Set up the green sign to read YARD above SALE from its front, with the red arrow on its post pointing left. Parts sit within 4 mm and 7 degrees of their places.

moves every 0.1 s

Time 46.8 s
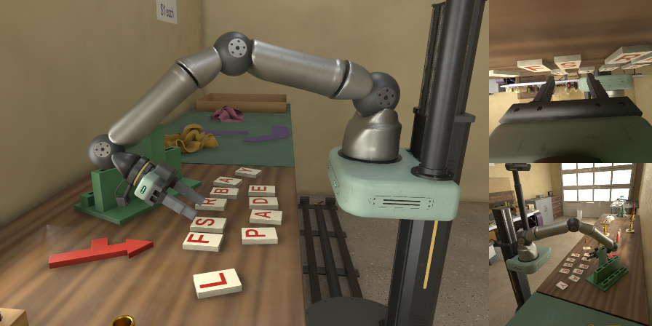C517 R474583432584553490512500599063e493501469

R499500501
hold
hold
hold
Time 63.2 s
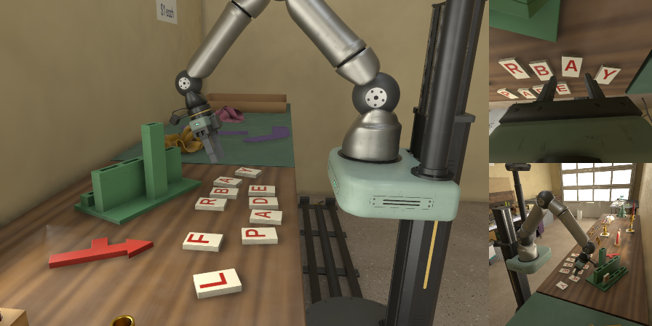C517 R481578501535593485528505596054e521457502

R501523500506510500500
R500510501
R500502500
hold
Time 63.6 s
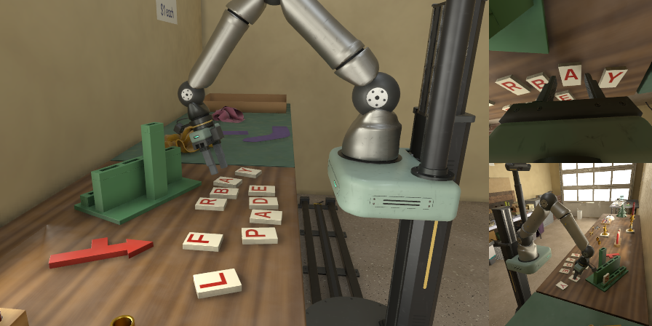C517 R481584501533593487537500593054e519459501

hold
R500509500500500500508
R499519501
R499520501
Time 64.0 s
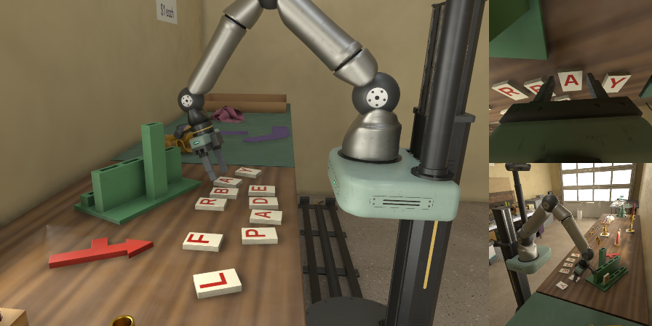C517 R481589501534593487537500593062e516461502

R500515500
R500509500
hold
hold
hold
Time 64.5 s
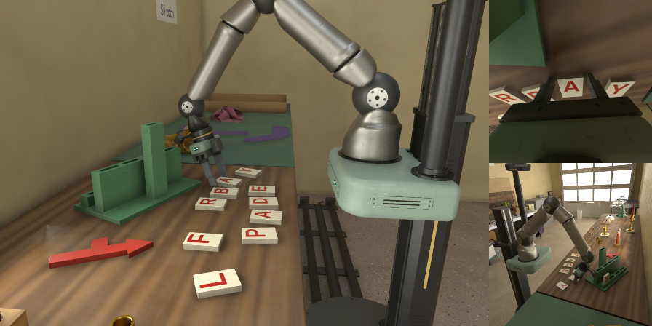C517 R481592501533593487537500593062e514464502

R500500500500500500460
R500500500500500500460
R500500500500500500460
R500500500500500500490
R500498499500500500490
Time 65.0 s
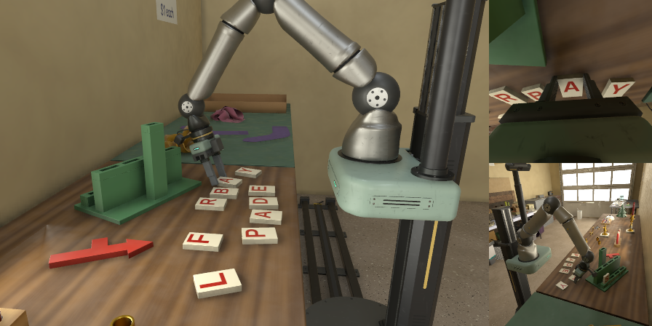C517 R481592501533593487537500593048e514464502

R500487498500500501490
R498477496501498504500
R494473489503493514500
R490473481504488523500
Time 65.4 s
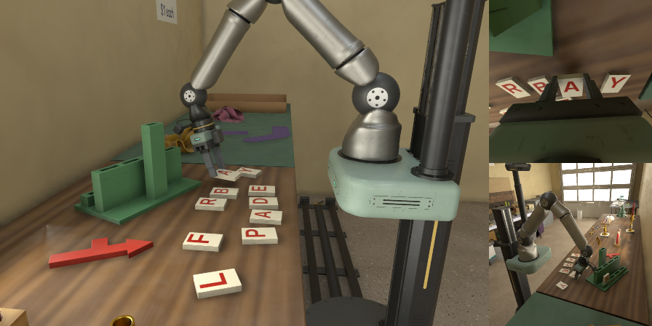C517 R480584499524596490532502595048e521456499

R488475476505485529500
R485480475506483531500
R485482472506482531500
R485483467504482532500
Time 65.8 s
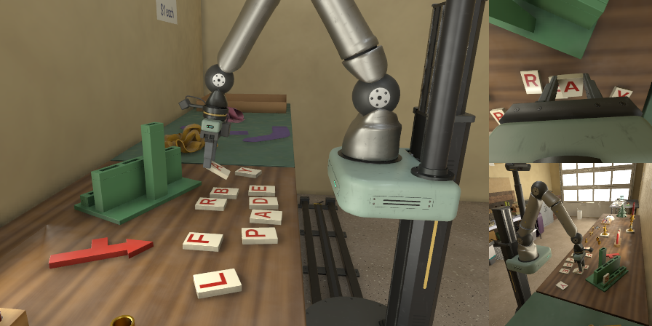C517 R474574487480598499506502600048e538443490

R484485463501481532500
R483488460498479530500
R484493458494479529500e489505499
R486497457491479529500e474514503
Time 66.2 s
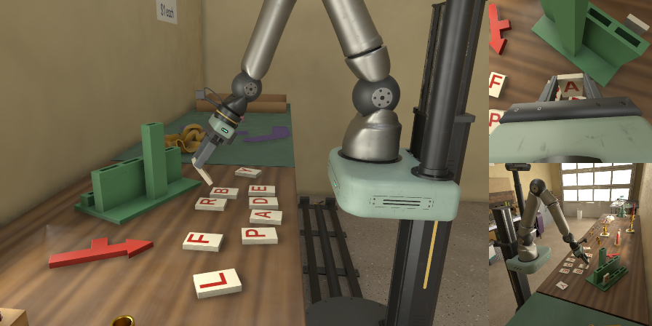C517 R467569470440578484475500597048e541441485

R488503458489480528500
R489507462487481526500
R491513466488484522500
R493518473490489518500
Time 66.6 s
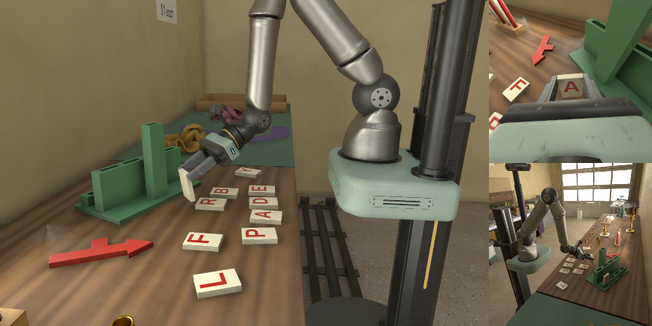C517 R463572452424546454448501586048e520455488

R495518484494494511500
R498515495
R500508500
hold
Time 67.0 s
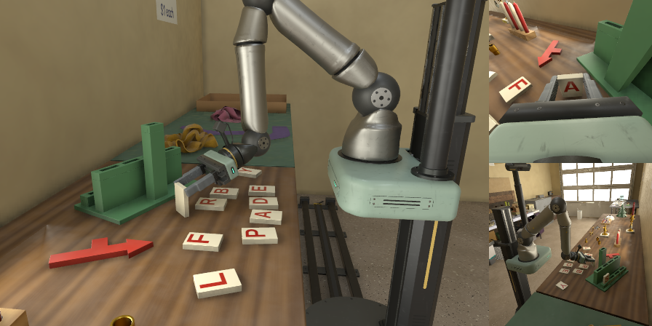C517 R462578448423536447444500583048e510467489

hold
R500502501500500500511
hold
hold
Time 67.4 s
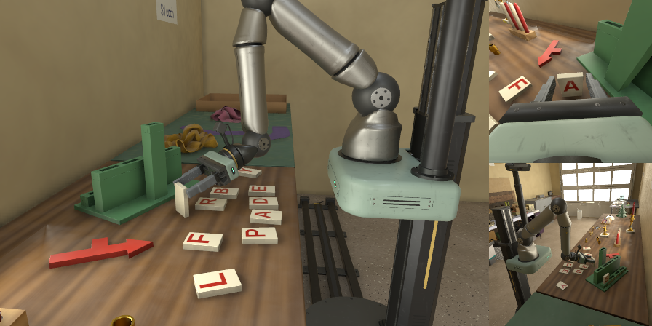C517 R462578448423535447443500582059e509467489

R500500500
R499500500504500494500
R499501499510500485500
R500501499515500478500
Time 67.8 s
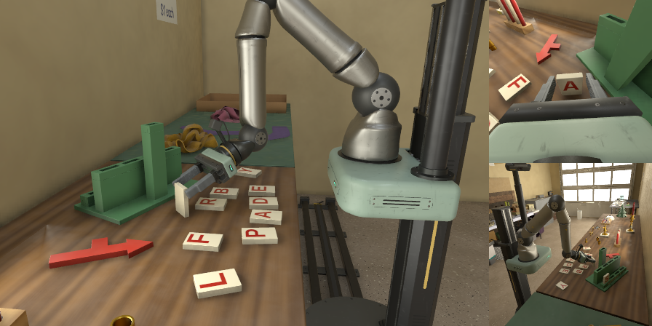C517 R461578448427547450443500582059e514461487

R501501500518500473500
R501501500519500472500
R501502501520500472500
R501502502520500472500
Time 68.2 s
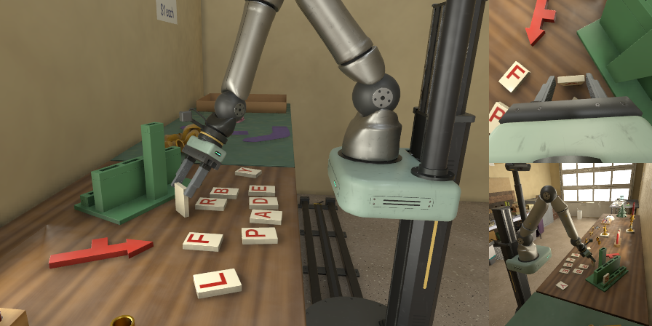C517 R461579448450580465443500582059e526450485

R500501503520501473500
R500501503519500473500e477519509
R502502501519500471500
R503502500519500472500
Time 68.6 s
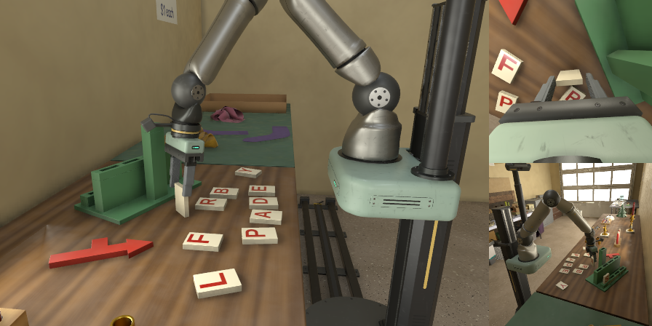C517 R461579448494600496444500583059e518458489

R502502500517500475500
R502501500513500481500
R502501501507500490500
hold
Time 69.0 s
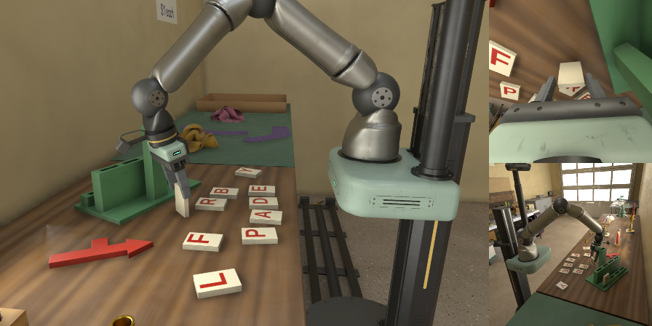C517 R462580448521597515443500582059e508469482

hold
hold
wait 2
R499500501
hold
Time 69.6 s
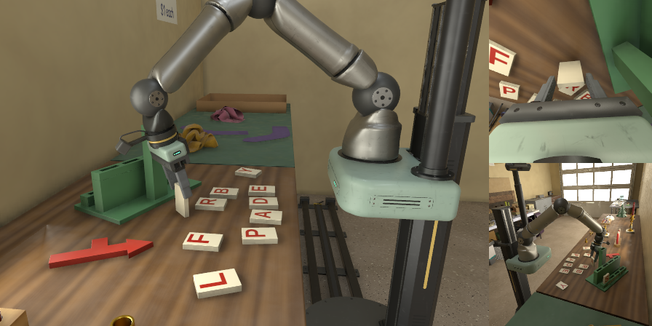C517 R462580448522596515443500582059e508469482

hold
hold
R500500500500500500460
R500500500500500500460
R500500500500500500460
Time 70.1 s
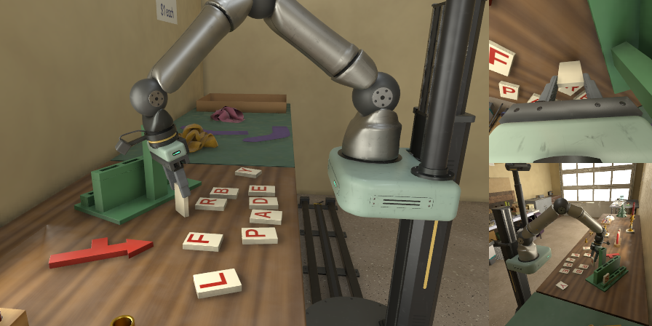C517 R462580449522596515444500583048e508469482

R500500500500500500490
R500495500500500500490
R500484500500499500490
R496471499499496502500
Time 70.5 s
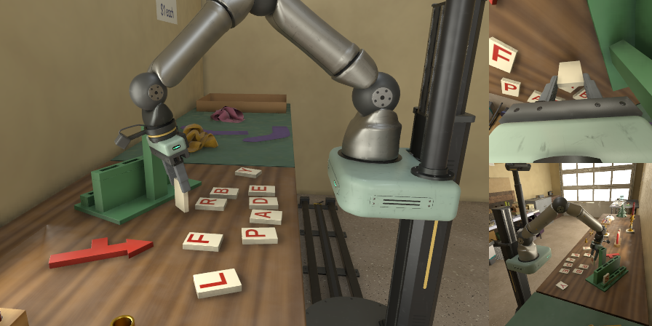C517 R462575448521597515442500582048e509467482

R487458497498490505500
R477453494497482507500
R465456491497472508500
R454462491498466509500e498502503
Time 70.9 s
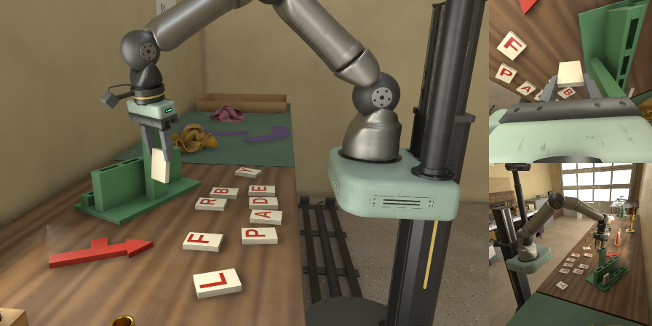C517 R449555445505599515419495558048e515461483

R446469493499464509500
R442474498501464509500
R442478506503464510500
R448483518504464508500
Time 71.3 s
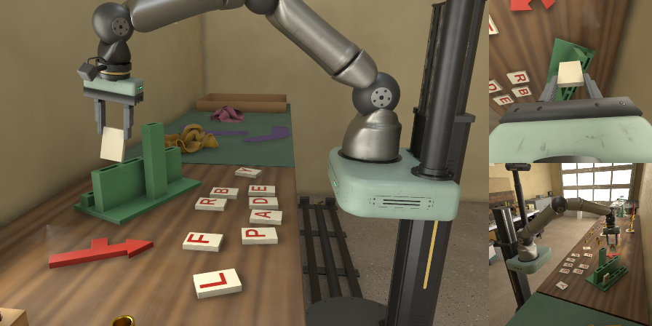C517 R424544446484598514402483506048e510466484

R460490535506466504500
R476497548507466500500
R494504555507466497500
R507511556508466495500e511496542
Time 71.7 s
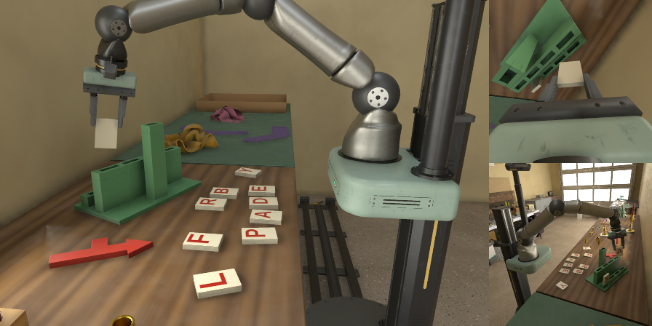C517 R416544468477596514412486454048e509468495

R515519554508465495500
R517529548508467495500
R516540537507472496500
R512544524505479497500
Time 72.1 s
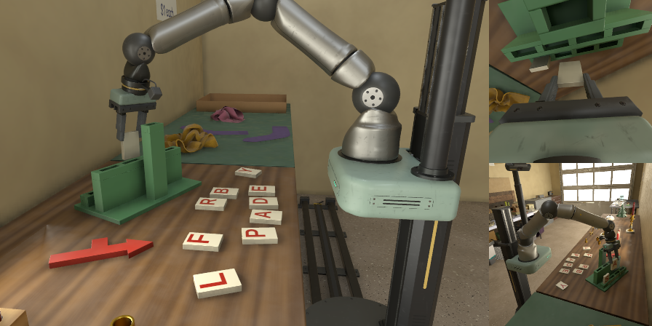C517 R423558487477596514442498419048e514468511

R507537513502488498500
R503526505501495499500
R500515501
R500506500
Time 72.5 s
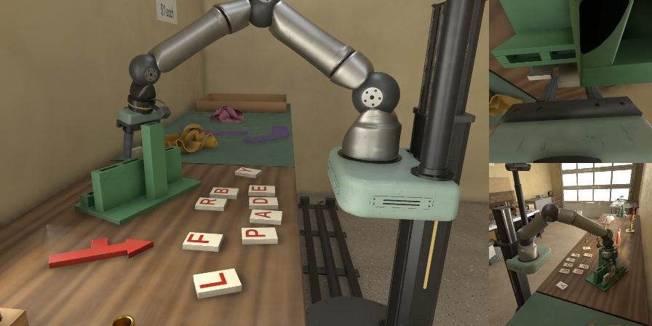C517 R424568489478596514448500414048e512472514

R500502500
hold
hold
R500500500
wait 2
R500502499
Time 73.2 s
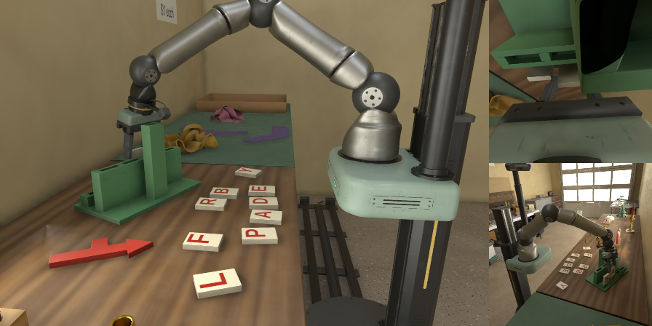C517 R424569489478596514448500415048e512472514

R499504499
R499506499
R500507500
R501510500
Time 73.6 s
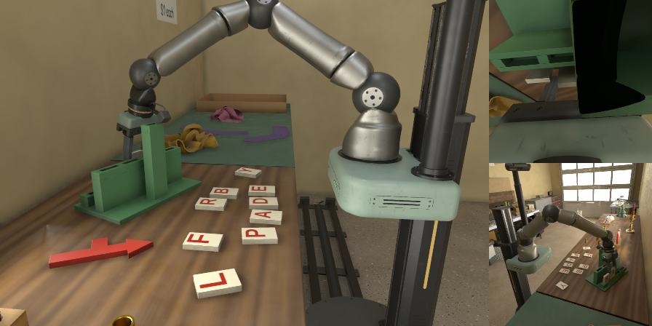C517 R424570489477596514448500415048e511473514

R500514500
R500516500
R499510500
hold
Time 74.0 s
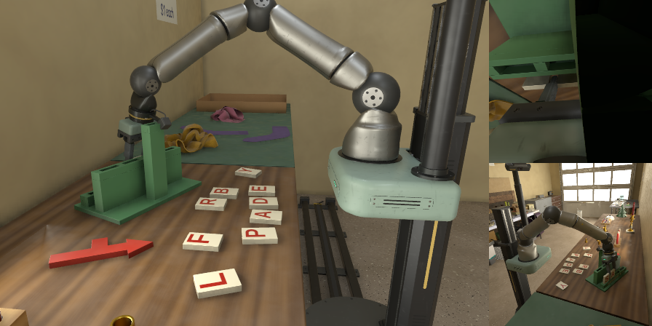C517 R424575489477596514448500415048e509475514

hold
R500501499500500500510
R500501499500500500506
hold
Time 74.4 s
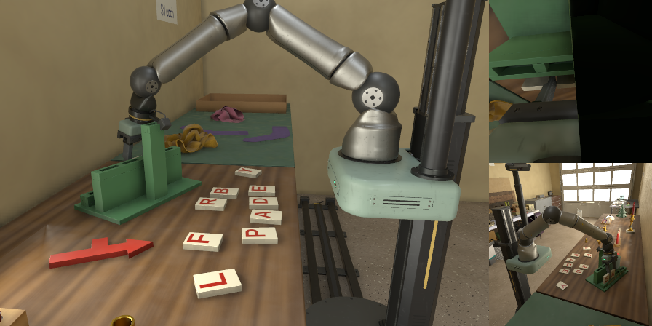C517 R424575489478597514448500415054e509475514

hold
R500498500
R501486499e505495504
R502473497
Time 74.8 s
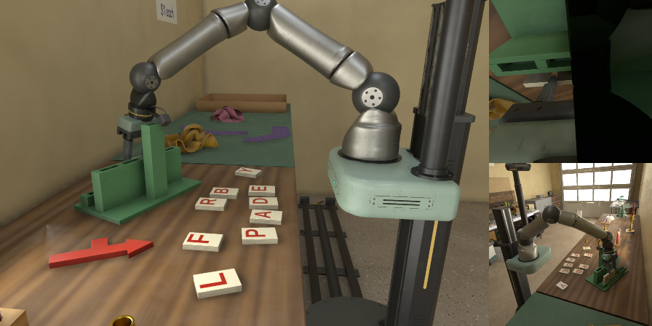C517 R424571488478597514448500415054e510474515

R501463490
R497460479
R492469463499502501500
R488483450499505501500
